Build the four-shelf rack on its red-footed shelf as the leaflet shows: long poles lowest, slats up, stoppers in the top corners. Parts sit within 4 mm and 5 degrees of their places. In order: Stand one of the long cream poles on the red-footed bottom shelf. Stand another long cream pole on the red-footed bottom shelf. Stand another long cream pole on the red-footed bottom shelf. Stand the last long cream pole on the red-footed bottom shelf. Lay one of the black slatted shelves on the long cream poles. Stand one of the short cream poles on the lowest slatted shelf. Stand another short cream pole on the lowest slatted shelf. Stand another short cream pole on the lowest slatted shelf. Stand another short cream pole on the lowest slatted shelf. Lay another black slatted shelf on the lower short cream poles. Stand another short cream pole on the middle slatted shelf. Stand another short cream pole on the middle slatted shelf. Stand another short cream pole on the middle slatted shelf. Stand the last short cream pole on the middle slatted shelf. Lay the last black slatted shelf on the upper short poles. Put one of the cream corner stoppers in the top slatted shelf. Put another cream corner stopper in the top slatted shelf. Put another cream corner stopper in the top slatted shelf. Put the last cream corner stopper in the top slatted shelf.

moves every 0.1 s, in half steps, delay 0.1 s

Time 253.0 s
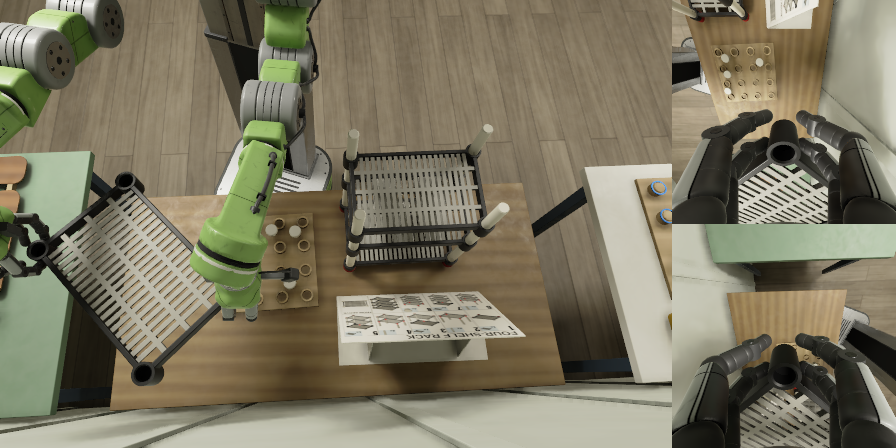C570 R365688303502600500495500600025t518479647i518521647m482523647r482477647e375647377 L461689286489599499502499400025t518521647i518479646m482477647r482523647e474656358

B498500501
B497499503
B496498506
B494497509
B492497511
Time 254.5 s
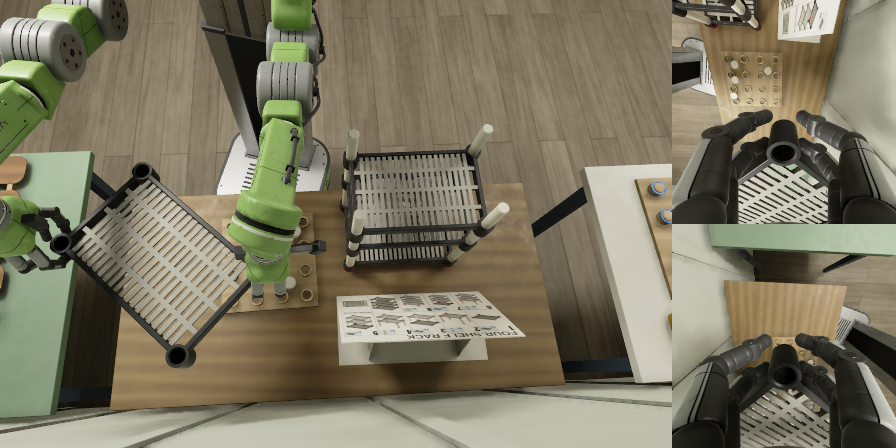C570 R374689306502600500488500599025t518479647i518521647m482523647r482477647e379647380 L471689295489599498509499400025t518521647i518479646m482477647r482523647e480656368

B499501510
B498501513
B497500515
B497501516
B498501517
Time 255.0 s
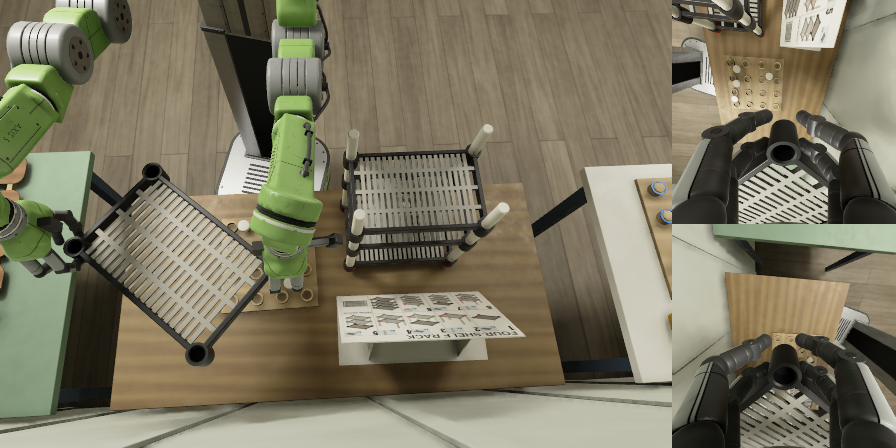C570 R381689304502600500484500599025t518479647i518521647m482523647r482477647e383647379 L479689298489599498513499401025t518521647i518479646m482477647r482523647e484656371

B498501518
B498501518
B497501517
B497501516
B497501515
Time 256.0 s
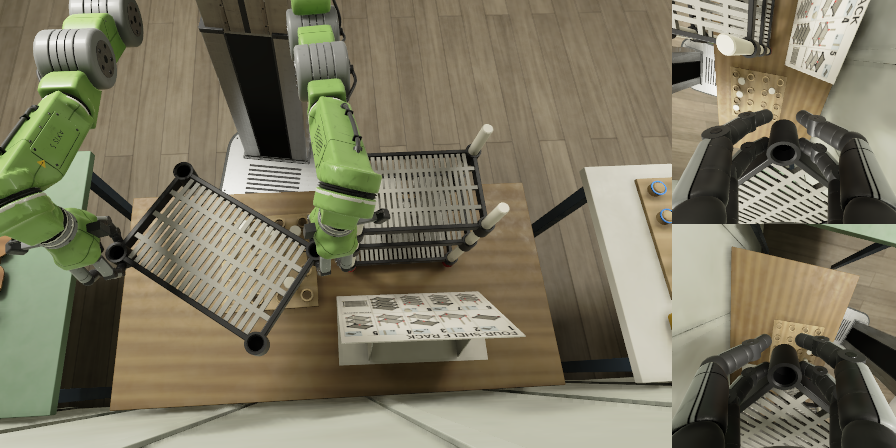C570 R400689301502600501473500596025t518479647i518521647m482523647r482477647e394647375 L498689305489599497524499403025t518521647i518479646m482477647r482523647e495656379

hold
B500500501
B499500503
B499500506
B499500508
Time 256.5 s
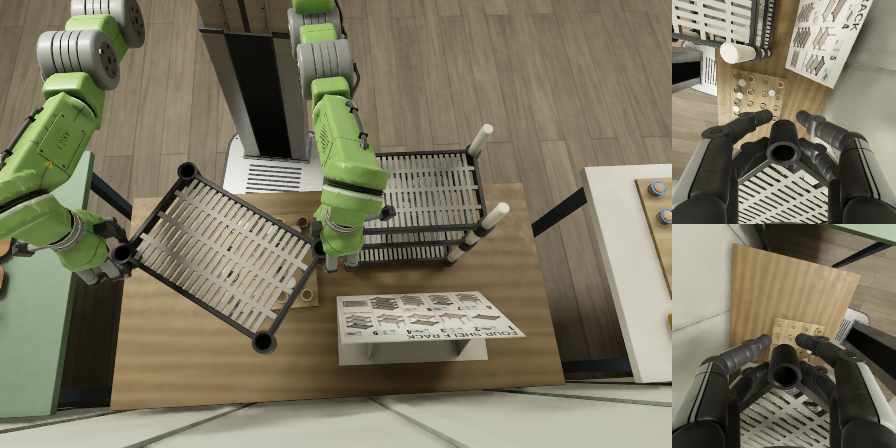C570 R402689301502600501472500596025t518479647i518521647m482523647r482477647e395647375 L500689306489599497525499403025t518521647i518479646m482477647r482523647e496656380

B499501510
B498501513
B498501515
B497501516
B497501517
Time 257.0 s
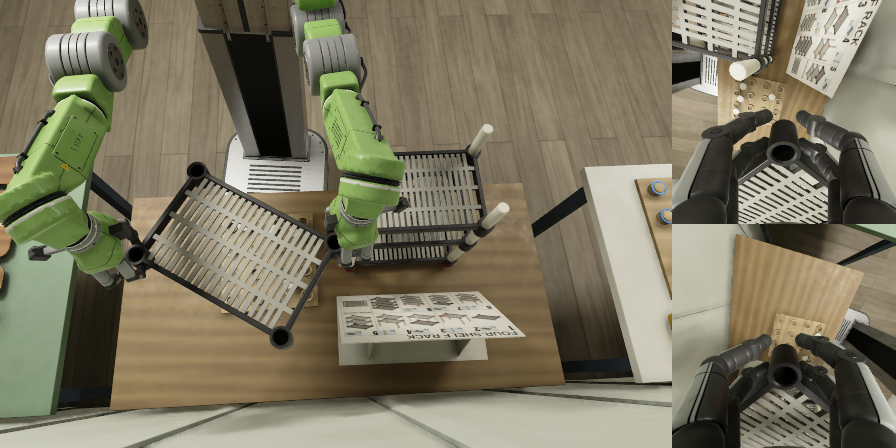C570 R410689300502600501468500595025t518479647i518521647m482523647r482477647e400647374 L507689310489599496529499404025t518521647i518479646m482477647r482523647e501656384

B497501517
B498501517
B498501517
B498501517
B497501516
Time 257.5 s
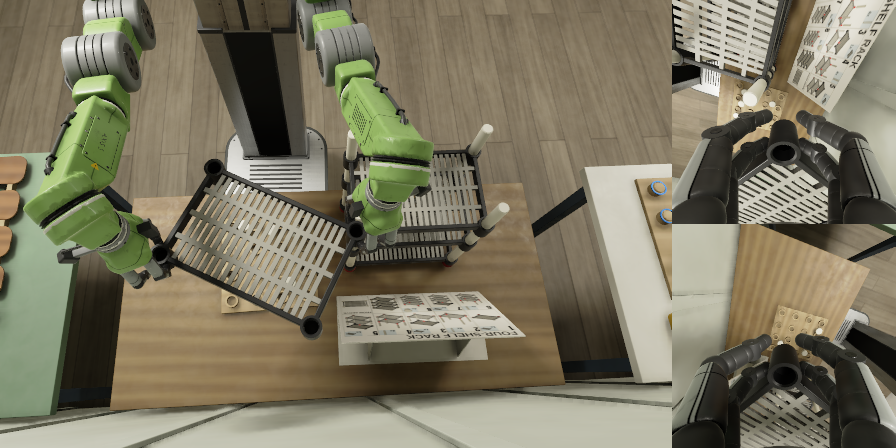C570 R421689300502600501462500592025t518479647i518521647m482523647r482477647e406647373 L517689316490599495535499406025t518521647i518479646m482477647r482523647e506656389

B498501514
B498500512
B499500510
B499500507
B499501505
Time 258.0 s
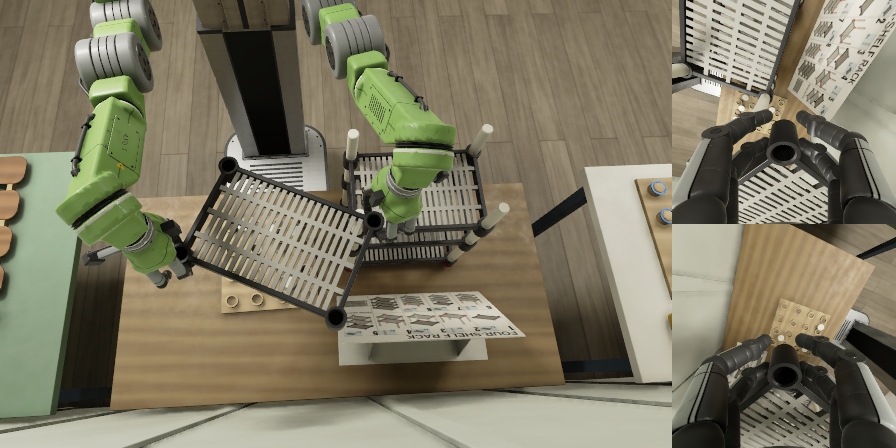C570 R429689300502600501458500591025t518479647i518521647m482523647r482477647e410647372 L524689321490599495539499408025t518521647i518479646m482477647r482523647e509656393

hold
B500500502
B500500503
B499500506
B499500508
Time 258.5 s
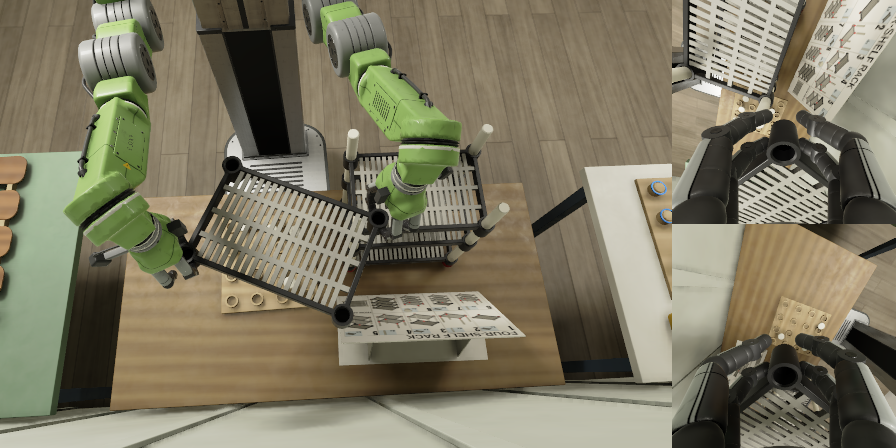C570 R431689300502600501456500590025t518479647i518521647m482523647r482477647e411647372 L526689322490599495541499409025t518521647i518479646m482477647r482523647e510656394

B498500511
B498501513
B498501514
B498501516
B497501517
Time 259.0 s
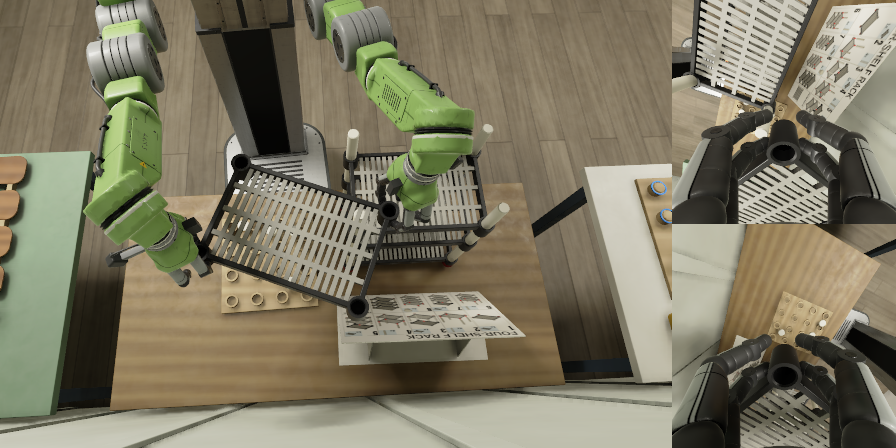C570 R437689301502600501453500588025t518479647i518521647m482523647r482477647e415647372 L532689326490599495544499410025t518521647i518479646m482477647r482523647e513656397

B497501518
B497501517
B498501517
B498501516
B498501516
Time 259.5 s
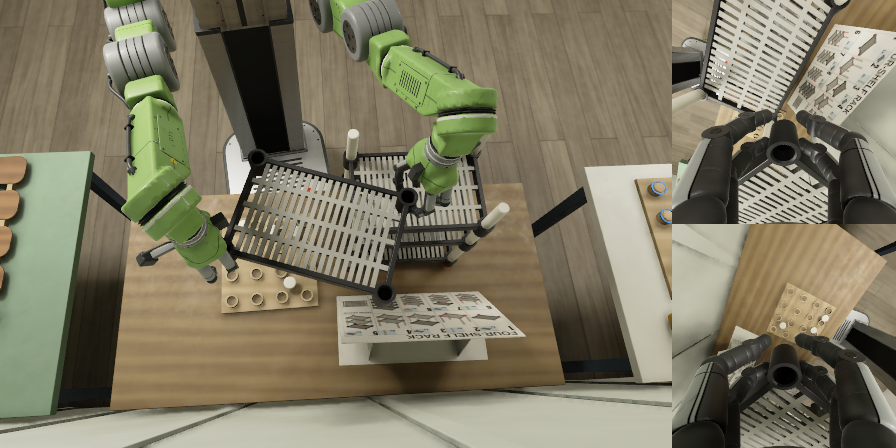C570 R448689303502600501448500585025t518479647i518521647m482523647r482477647e421647372 L541689333491599494549499413025t518521647i518479646m482477647r482523647e518656403

B498501514
B498501512
B498500510
B499500508
B499500505
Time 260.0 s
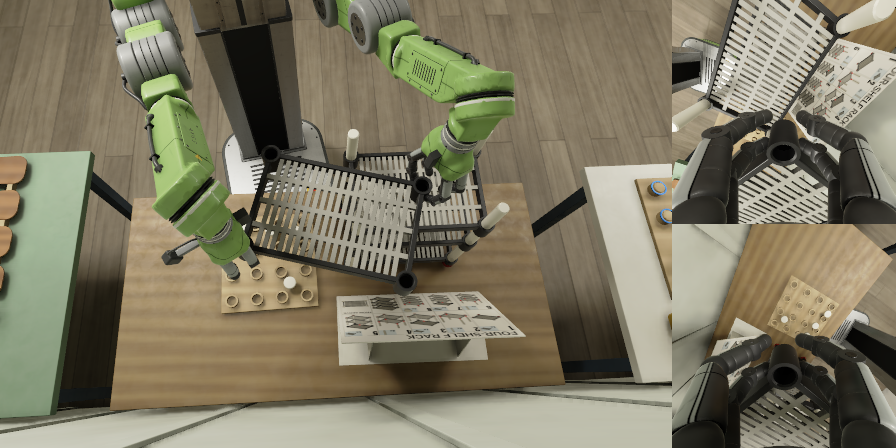C570 R457689304502600501443500582025t518479647i518521647m482523647r482477647e426647372 L548689340491599493554499416025t518521647i518479646m482477647r482523647e521656409

hold
B500500502
B500500503
B499501506
B499501508
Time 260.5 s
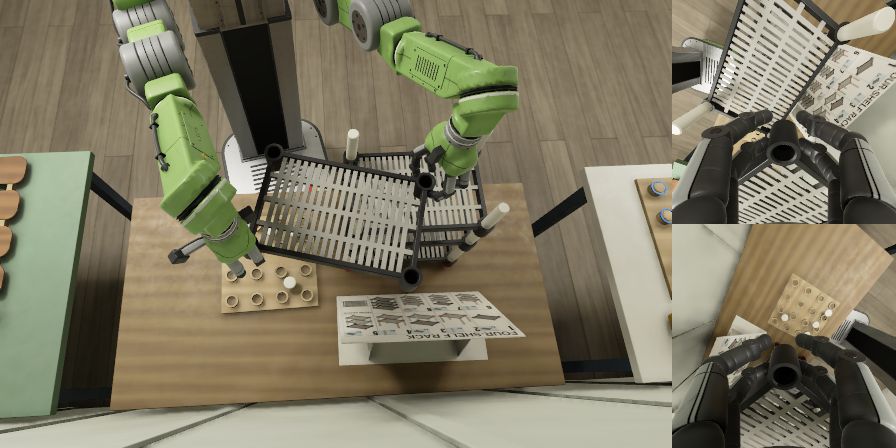C570 R458689304502600501442500582025t518479647i518521647m482523647r482477647e428647373 L549689341491599493555499416025t518521647i518479646m482477647r482523647e522656410

B499501511
B498500513
B497501515
B497501516
B498501516
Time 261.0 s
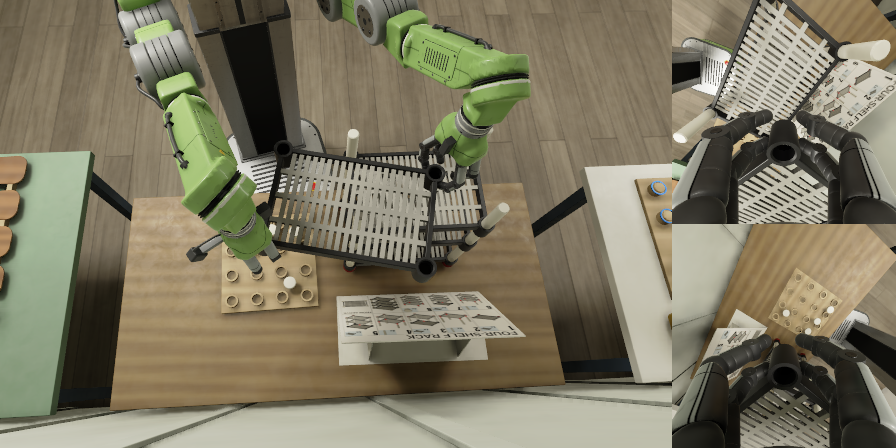C570 R466689307502600501439500579025t518479647i518521647m482523647r482477647e433647373 L555689347491599493559499419025t518521647i518479646m482477647r482523647e525656415

B498501517
B498501518
B497501518
B497501517
B497501515
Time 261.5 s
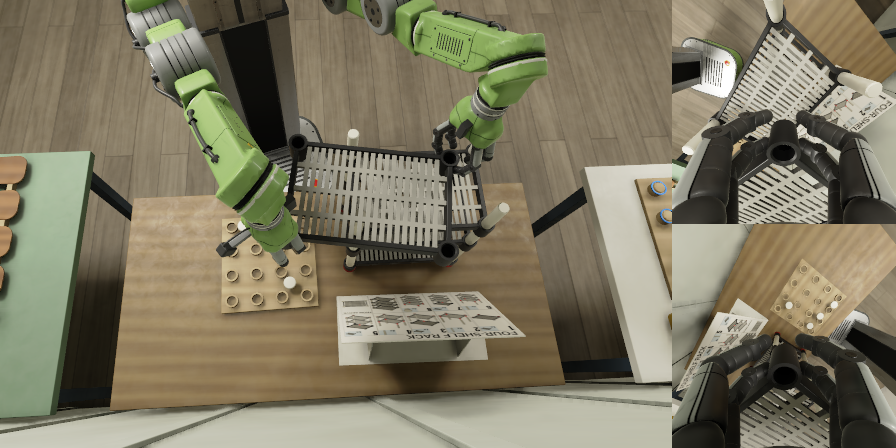C570 R476689309501600501434500575025t518479647i518521647m482523647r482477647e438647374 L562689355492599493563499422025t518521647i518479646m482477647r482523647e528656420

B498500513
B498500512
B499501510
B499501508
B500500505
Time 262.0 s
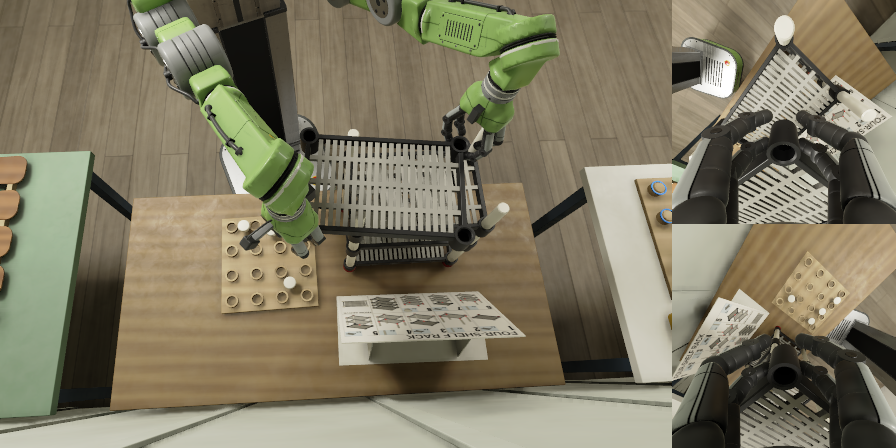C570 R483689313501600501431500572025t518479647i518521647m482523647r482477647e442647375 L567689362492599492567499426025t518521647i518479646m482477647r482523647e530656426

hold
B500500502
B499501504
B498501508
B498500511
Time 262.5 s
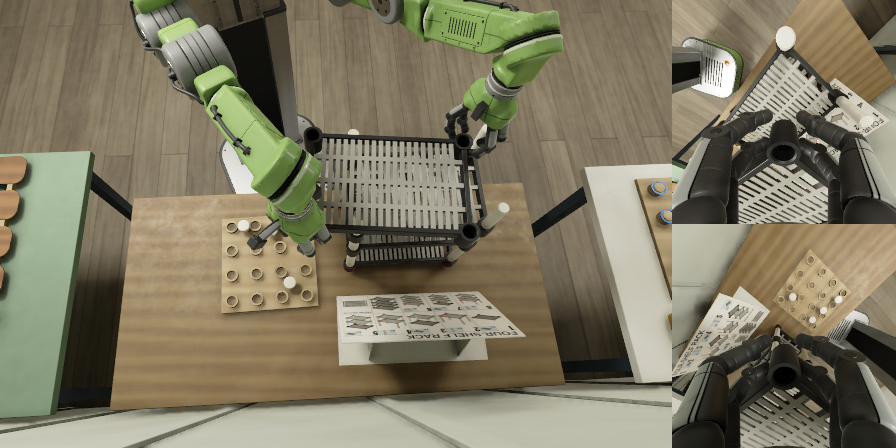C570 R486689313502600502430500571025t518479647i518521647m482523647r482477647e444647375 L569689364492599492568499427025t518521647i518479646m482477647r482523647e531656428

B498500514
B498501516
B498501517
B498501516
B498501515
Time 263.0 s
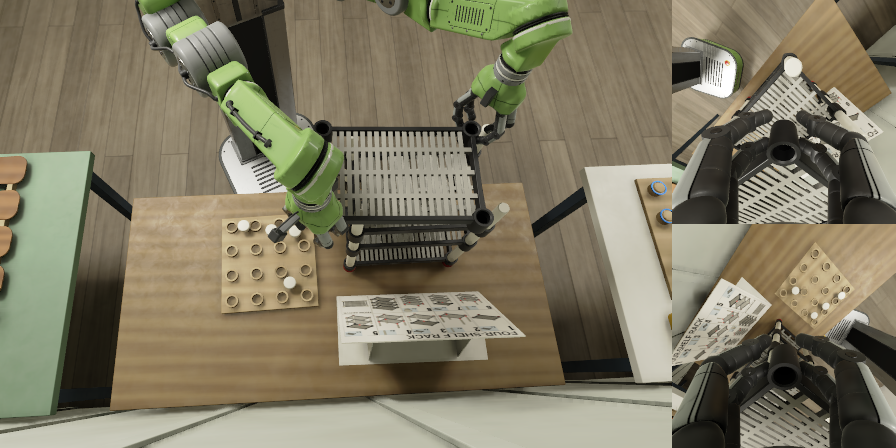C570 R493689317501600502426500568025t518479647i518521647m482523647r482477647e448647377 L574689372493599492571499430025t518521647i518479646m482477647r482523647e533656433

B498501513
B498500510
B499500506
hold
hold
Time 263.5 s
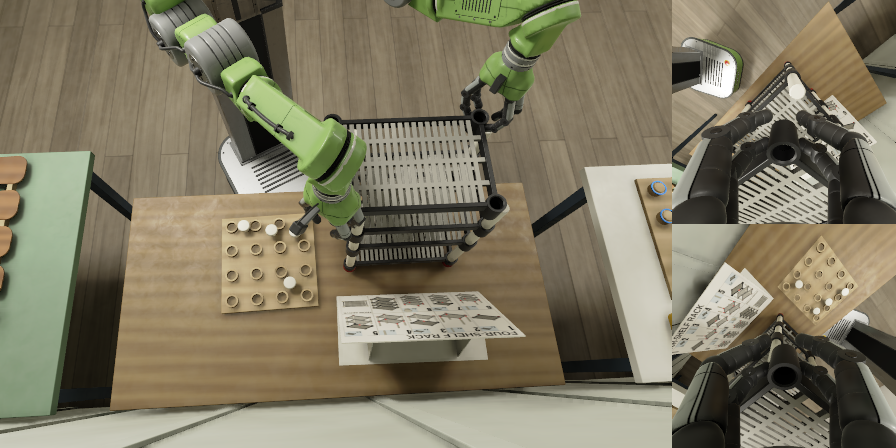C570 R500688320501600501424500564025t518479647i518521647m482523647r482477647e452647378 L578689379493599491574499433025t518521647i518479646m482477647r482523647e534656438

hold
hold
hold
hold
R509498511 L509498511500500500500
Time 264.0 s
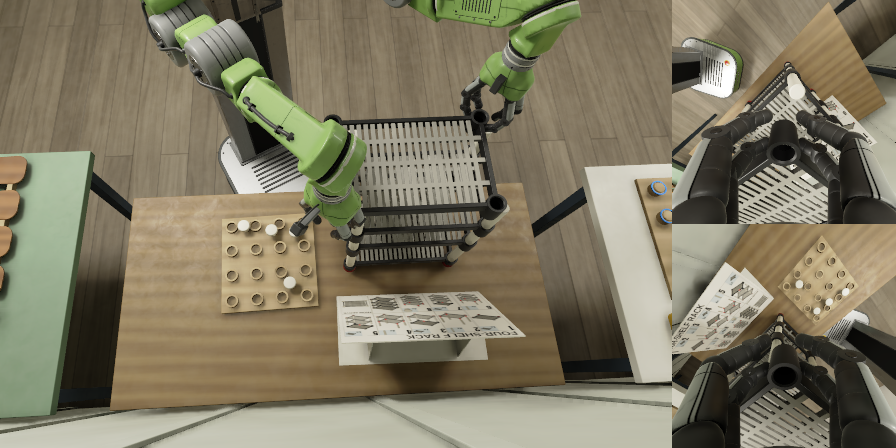C570 R500689320501600502424500565025t518479647i518521647m482523647r482477647e452647378 L578689378493599491574499433025t518521647i518479646m482477647r482523647e534656438

R522498517 L524498516
R530500519 L532498518
R532500518 L532500518
R527504516 L527504516
R521506515 L521506515
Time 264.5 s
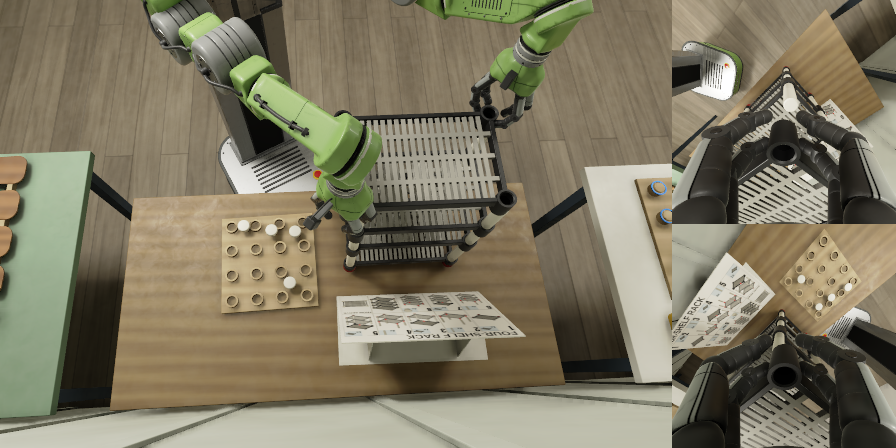C570 R506689323501600502424500565025t518479647i518521647m482523647r482477647e456647379 L584689381493599492574500433025t518521647i518479646m482477647r482523647e538655438

R515510512 L515508512e514498501
R509516511 L511514510500500500500
R504524507 L504522507
R501528506 L501528506
R499526503 L499526503e503516498
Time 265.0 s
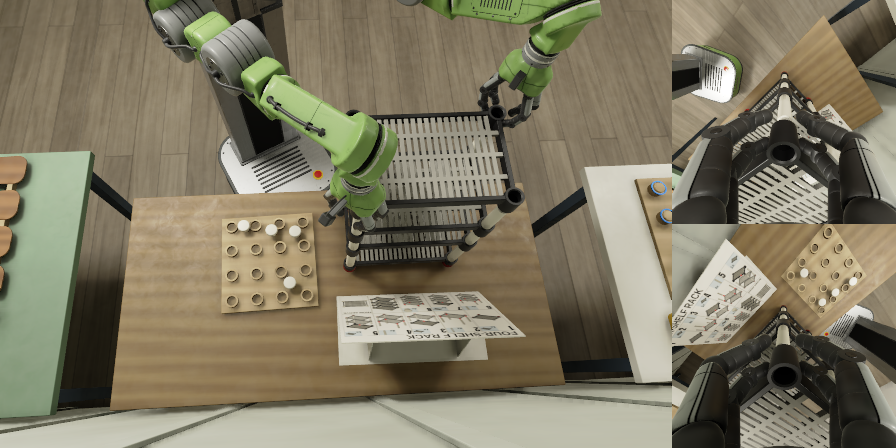C570 R511694325501600502424500565025t518479647i518521647m482523647r482477647e459651379 L589695384493599492574500433025t518521647i518479646m482477647r482523647e540658439

R498522504 L497522502e502512499
R495522503 L497520502e498510501
R495522503e501510497 L495522503e502516499
R495522503e501516497 L494520501e502508496
R495518503 L494518501
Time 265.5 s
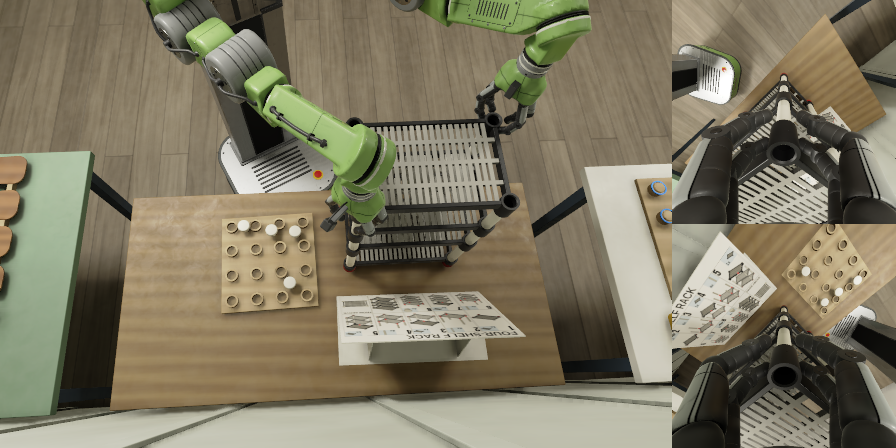C570 R511700325501600502424500565025t518479647i518521647m482523647r482477647e459655380 L590701384493599492574500433025t518521647i518479646m482477647r482523647e540661440

hold
L497504502
hold
hold
L498500501
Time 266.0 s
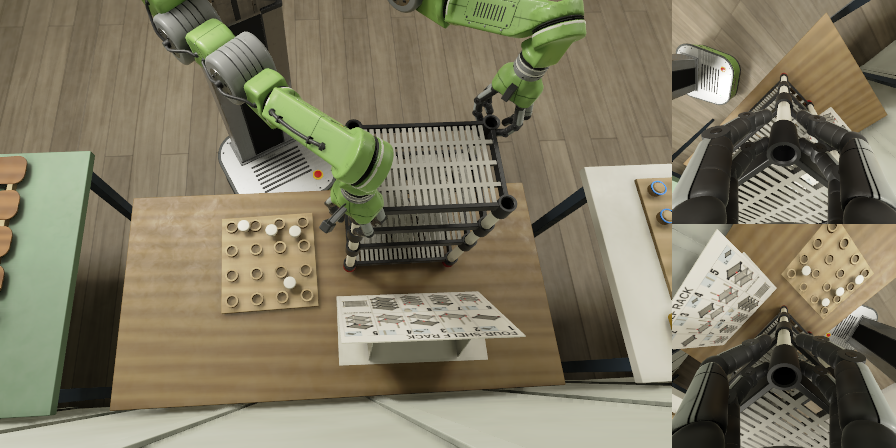C570 R511702326502600502424500565025t518479647i518521647m482523647r482477647e458657380 L590703384493599491574500433025t518521647i518479646m482477647r482523647e539662440

hold
hold
hold
L497498502
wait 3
Rt500499500i500501500m500463482 Lt500501500i500499500r500463482
Rt500494500i500507500m500468484r500531484 L496502500t500507500i500493500m500531484r500468484
Rt500488500i500512500m500475487r500525487 L496504500t500512500i500488500m500525487r500475487
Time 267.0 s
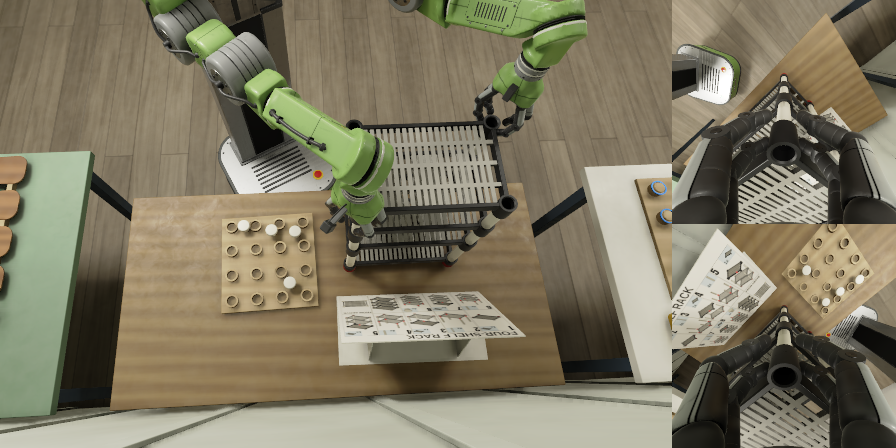C570 R511702326502600502424500565028t518478647i518522647m482523647r482477647e458657380 L590703384493599492574500433028t518522647i518478647m482477647r482523647e540662440

Rt500484500i500516500m500482490r500518490 Lt500516500i500483500m500518490r500482490
Rt500482500i500518500m500490493r500510493 Lt500517500i500482500m500510494r500490493
Rm500494495r500507495 Lm500506496r500493496
R497496502m500497498r500503498 L497496502t500507500m500503498r500497498
R495480503m500501499r500500499 L495480503m500499499r500500499
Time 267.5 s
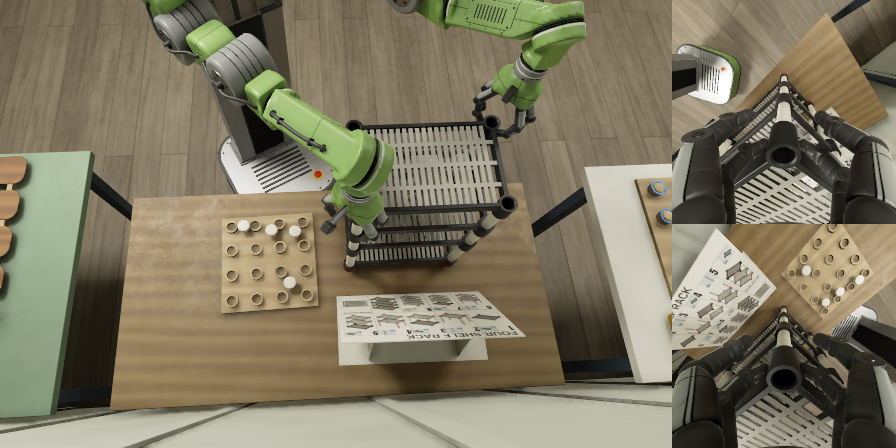C570 R511703325501600502424500565070t518456647i518542647m482524643r482476643e458658380 L590703384492599492574500433070t518543647i518458647m482476643r482524643e539662440

R495464503m500504501r500496501 L495464503m500496500r500504500
R495448503m500507502r500493502 L497450502m500493501r500507501
R495446503m500510502r500490502 L500448504m500490502r500510502
R494458501m500514503r500486503 L513460506498496504500m500486503r500514503
R494472501m500513502r500487502 L531474509494492506500m500487502r500513502
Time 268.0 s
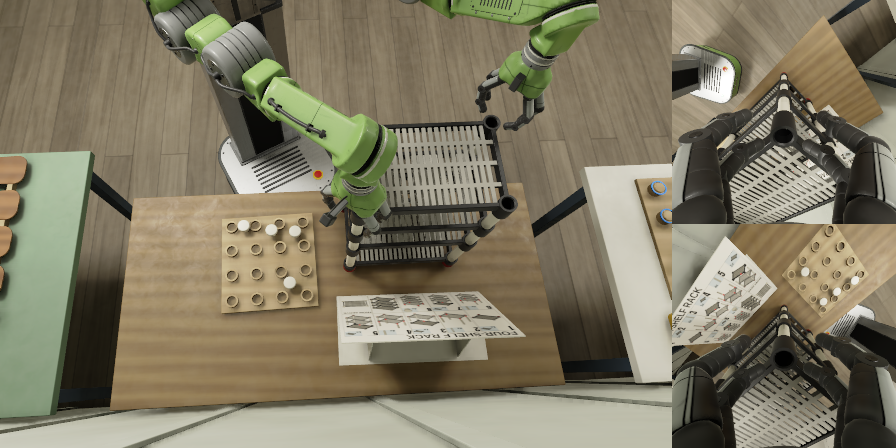C570 R511693326502600501424500564072t519456647i518543647m482532645r482468645e459651380 L590694384493599491574500433071t518544647i518457647m482467645r482532645e540656440

R495482503 L555486513489486509500
R495490503 L569492516486482511500t500497500i500503500m500504500r500496500
L563496518486484508500t500495500i500505500m500505500r500495500
R493498504 L544498515489488505500
L520498509492492502500t500495500i500505500m500505500r500496500
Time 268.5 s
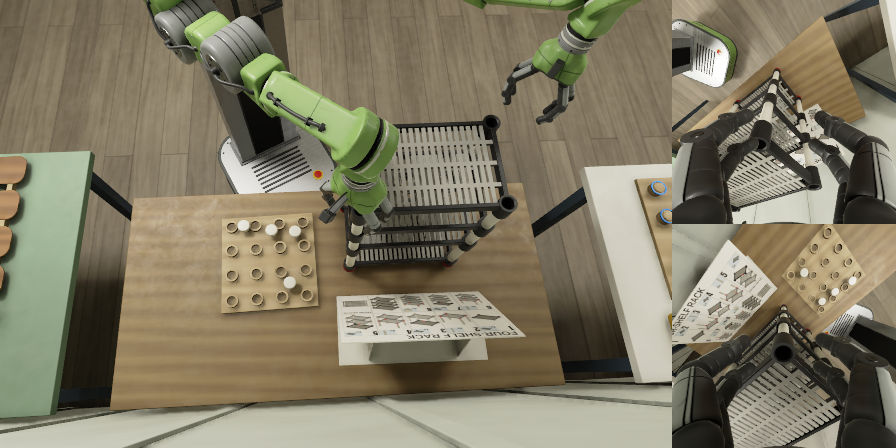C570 R511690326501600502424500564072t519456647i518543647m482543647r482457647e458648380 L606692387485597480582501443064t518540647i518460647m482462646r482537646e553653442

L502496503t500495500i500505500
Lt500499500i500501500m500501500r500499500
Lt500492498i500512498m500511498r500488498
Lt500498500i500502500m500501500r500499500
Lt500494499i500508499m500508499r500492499
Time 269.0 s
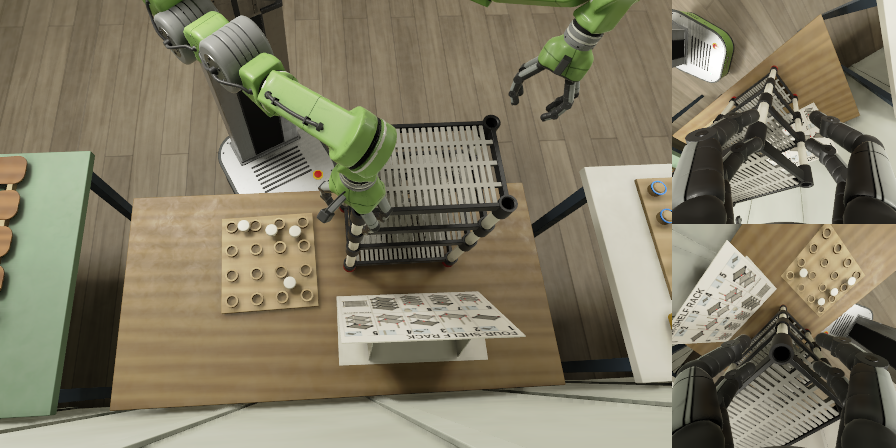C570 R510690326501600502424500565072t519456647i518543647m482543647r482457647e458648380 L607691387485597479583500445048t518532646i518469646m482470645r482530645e554653442

R496498505 Lt500502501i500497501m500496501r500504501
hold
Lm500495501r500505501
hold
hold
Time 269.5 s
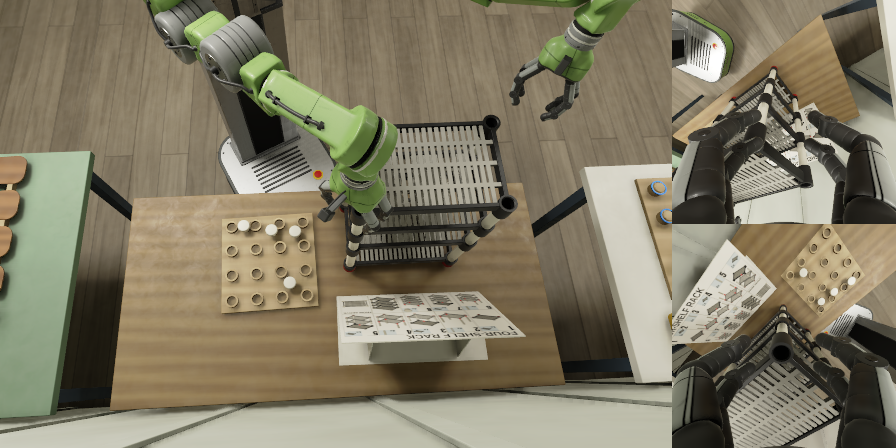C570 R510690326501600502424500564072t518456647i518543647m482543647r482457647e458648380 L607691387485597479583500445052t518534647i518467647m482467647r482534647e554653442

hold
B502503496
B509512484
B518525468
R504502500 B527536453
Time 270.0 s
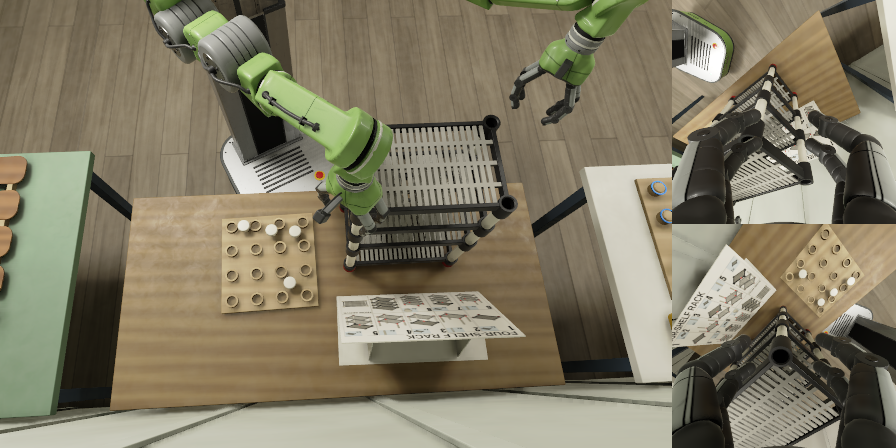C570 R507689323502600501427501568072t519456647i518543647m482543647r482457647e460648378 L607690380485597479581499441052t518534647i518466647m482466647r482534647e558653436

B533543444
B535545442
B533543445
B527535454
B518524467
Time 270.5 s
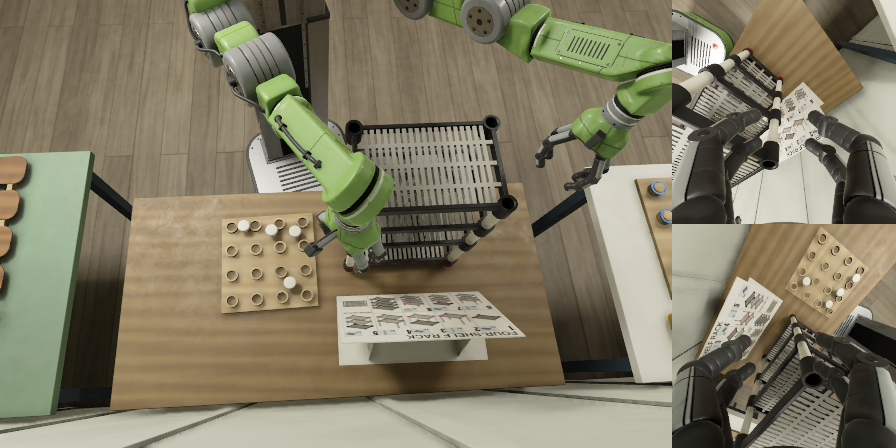C570 R508691306501600502441499581072t519456647i518543647m482543647r482457647e467648372 L616693343480597483568501427052t518534647i518466647m482466647r482534647e575653410

B508511484
hold
hold
hold
hold
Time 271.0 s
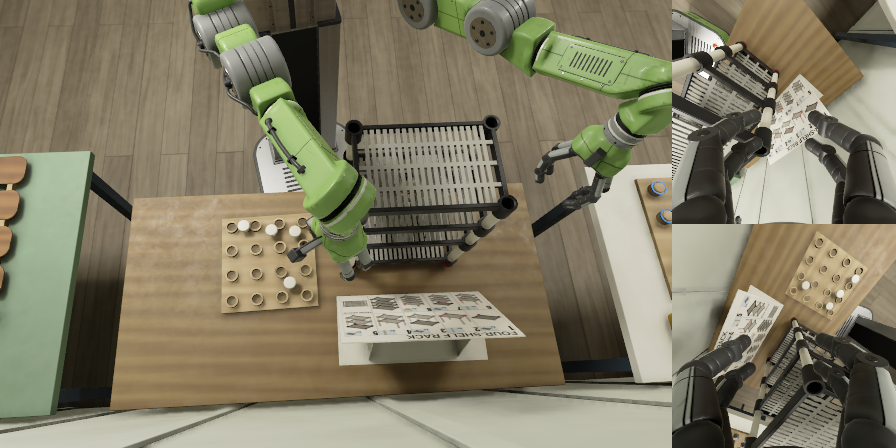C570 R502689306502600501443501582072t519456647i518543647m482543647r482457647e467648371 L611690339481597483566500425052t518534647i518466647m482466647r482534647e576653406

hold
hold
hold
hold
hold
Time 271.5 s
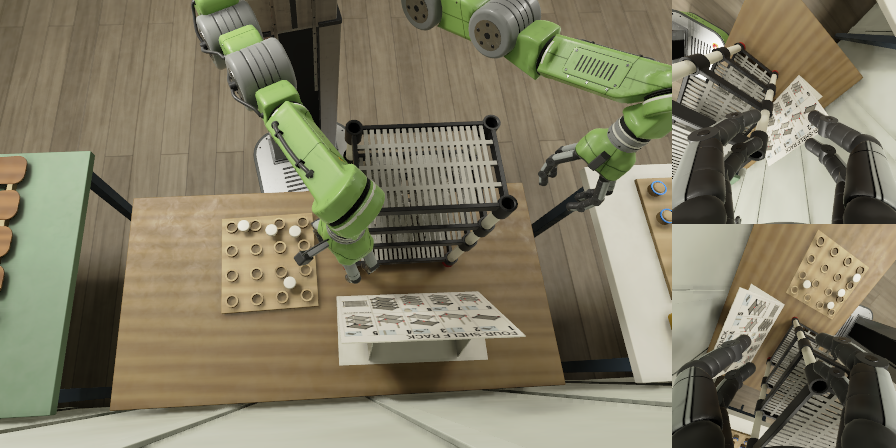C570 R505690304502600501443500582072t519456647i518543647m482543647r482457647e468648371 L614692338480597483566501425052t518534647i518466647m482466647r482534647e577653405

hold
R489512509499498501500t500505500i500495500m500495500r500505500 L502504510
R484532515497494503500t500511500i500490500m500490500r500510500 L508514515
R470560524495490506500t500505499i500493499m500493499r500507499 L512524528499498501500
R459578533495486509500t500516497i500477495m500477495r500523495 L515526539496496502500
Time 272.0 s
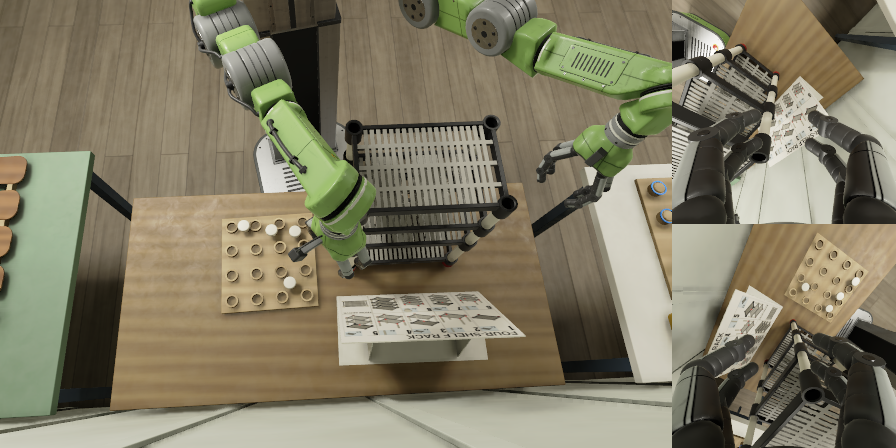C570 R502694307501600500441501581059t518463647i518538647m482538647r482462647e467651372 L614693340480597483566500425052t518534647i518466647m482466647r482534647e577654406

R450590538492482512500t500503500i500497500m500498500r500503500 L519528553494492503500
R452590540489478512500t500509499i500489498m500489498r500511498 L519528562495490506500
R453594541488476513500t500496501i500507502m500507502r500493502 L523528569492488509500
R455596540486476515500t500497501 L528524573489484512500
R456596538486474515500t500496501 L529520574486484512500
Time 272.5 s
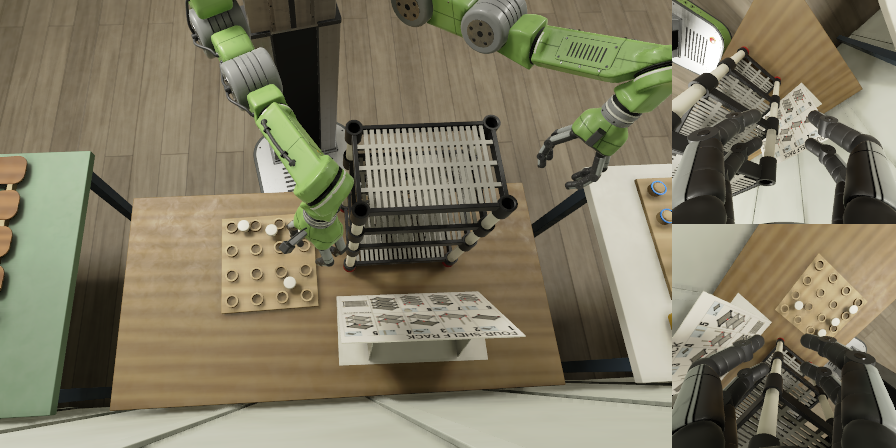C570 R489720317490599488426501567045t518469646i518530646m482530646r482470646e459678390 L621701357476594474574499432052t518534647i518466647m482466647r482534647e579666420

R456594538484472515500 L528516570488486510500
R455596540482472513500 L523514563489488509500
R453594541482472513500 L519510556492490509500
R452594543481470512500 L513510545495494506500
R453594544479470511500 L510508534
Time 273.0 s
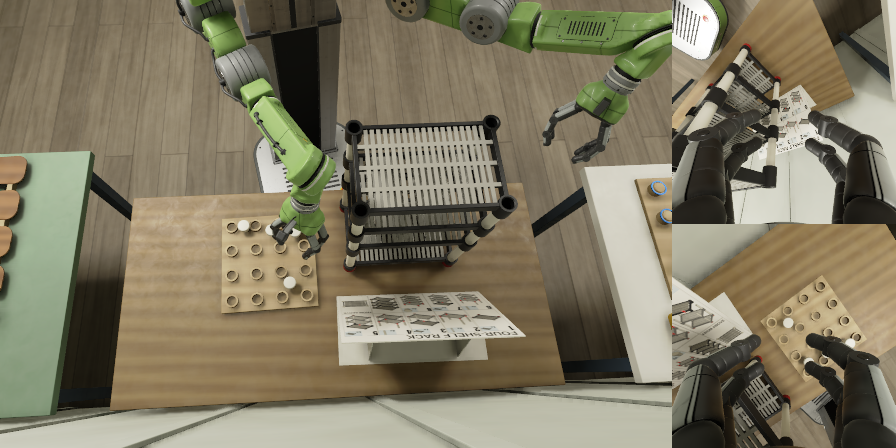C570 R479742325484595471412500548049t518467647i518532646m482533646r482468646e451694407 L628705371472589463580500440052t518534647i518466647m482466647r482534647e581672430

R455594545479472508500 L505504518499498501500
R455592545479474508500 L499500507
R453592547480474506500 L497498500500500500500
R452592548480474503500 L497498500
R451592550482478502500
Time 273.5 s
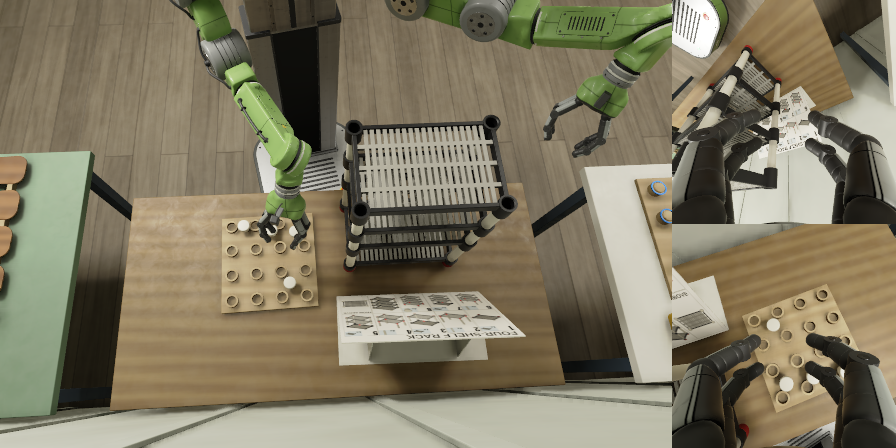C570 R468766336488587452403500525049t518467647i518533646m482533646r482468646e437708430 L629706373472588462580500441052t518534647i518466647m482466647r482534647e581673432

R452590551483480503500 L497498503
R454586552484482502500
R455582551486484500500
R463566542
R476546532497496500500
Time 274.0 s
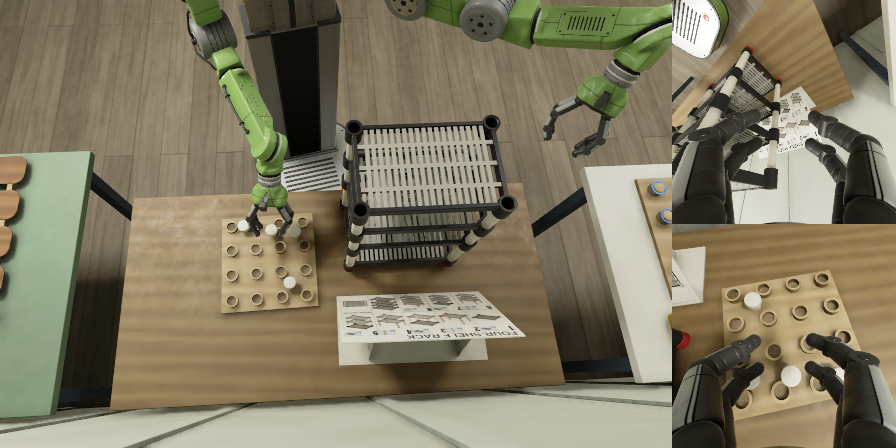C570 R456788349495579439400500509049t518467647i518533646m482533646r482468646e426712450 L629706374472588462580500440052t518534647i518466647m482466647r482534647e581673432

R488522516
hold
R497500500
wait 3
R497500500
R499500499
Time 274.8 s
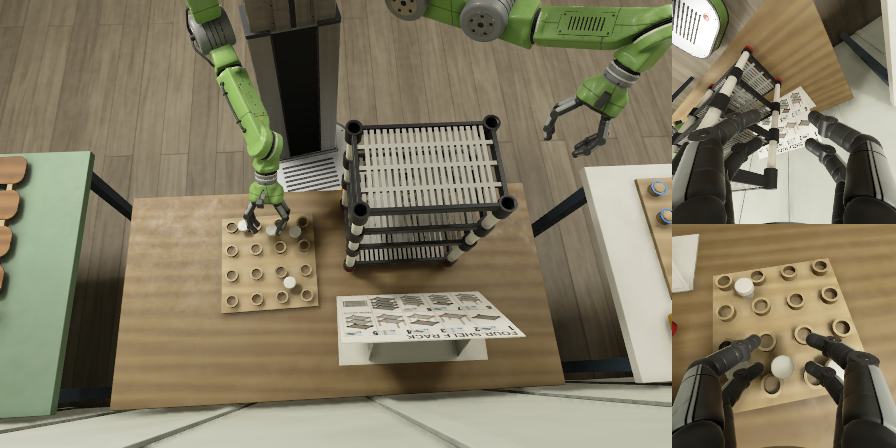C570 R454793352495579439400500508049t518467647i518533646m482533646r482468646e425712453 L629706374472588462580500440052t518534647i518466647m482466647r482534647e581673432

R499500499
hold
hold
R500518500t500503500i500497500m500498500r500502500
R503536500i500495499m500495499r500505499
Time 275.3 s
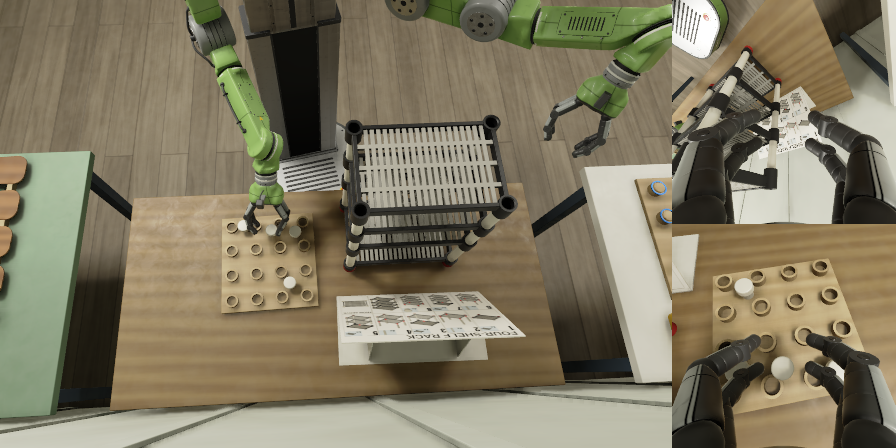C570 R455793351495579439400500508049t518467647i518533646m482533646r482468646e425713452 L629706374472588462580500440052t518534647i518466647m482466647r482534647e581673432

R503544500t500511498i500484497m500485497r500515497
R500538500t500502500i500497500m500497500r500503500
R499526501t500499500i500503501m500502501r500498501
R499514501t500500501i500501502m500503502r500497502
Rt500504501i500497501m500502501r500498501
